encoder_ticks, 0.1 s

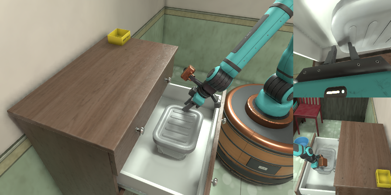R joints 0 5 136 -53 26 92, 623 -75 140, 36 -35 -87, 71 70 1, 36. Camera 1082 500 816, -30 -69 -66, -92 39 1
2045,2108,3592,1448,2344,3089,36

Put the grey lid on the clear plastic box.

2026,2110,3557,1525,2384,3021,36
